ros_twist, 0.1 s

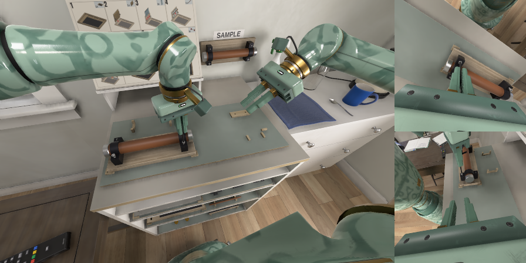R 421 -275 183, 2 75 -66, 100 -2 1, 20. L 445 -79 133, 0 -1 -100, -18 98 -1, 4. Base. Head -20 49. Camera 170 -27 444, 61 -22 -76, -34 -94 0

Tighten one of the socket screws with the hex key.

right_twist: {linear: {x: 0.000, y: 0.000, z: 0.000}, angular: {x: 0.00, y: 0.00, z: 0.00}}
right_gripper: {position: 0.020}
left_twist: {linear: {x: 0.000, y: 0.001, z: 0.005}, angular: {x: -0.02, y: -0.08, z: 1.75}}
left_gripper: {position: 0.000}
cmd_vel: {linear: {x: 0.000, y: 0.000}, angular: {z: 0.00}}
head: {pan: 0.00, tilt: 0.00}
